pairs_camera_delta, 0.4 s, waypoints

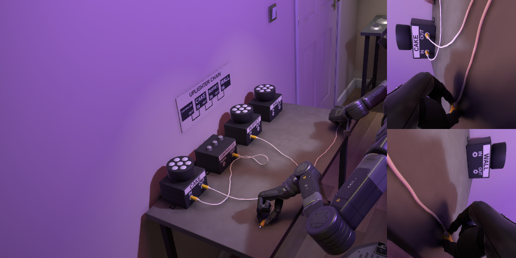R 695 -27 1812, 51 31 80, -78 -21 59, 1, tips 15 35 124, 16 58 126, 7 44 71, -10 41 63, -21 39 56. L 245 319 1328, -32 94 -10, 78 20 -59, 1, tips 15 -36 123, 16 -60 124, 6 -44 63, -10 -41 57, -22 -42 51. Base. Camera 962, -14 -86 -48

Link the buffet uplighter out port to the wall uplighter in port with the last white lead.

R: position x=-6 y=-24 z=-13 rotation rx=-0.4 ry=+0.2 rz=-0.2 grip=-1 thumb thumb_x=+2 thumb_y=+13 thumb_z=-4 index index_x=+3 index_y=-16 index_z=-5 middle middle_x=+0 middle_y=+0 middle_z=-5 ring ring_x=+0 ring_y=+0 ring_z=-4 little little_x=+0 little_y=+0 little_z=-3 | L: position x=-3 y=-27 z=-10 rotation rx=-0.1 ry=+0.1 rz=-0.1 grip=-1 thumb thumb_x=+1 thumb_y=-7 thumb_z=-2 index index_x=+1 index_y=+8 index_z=-2 middle middle_x=+0 middle_y=+0 middle_z=+0 ring ring_x=+0 ring_y=-2 ring_z=-1 little little_x=+0 little_y=+0 little_z=+0 | base forward=+0 left=+0 turn_left=+0.0
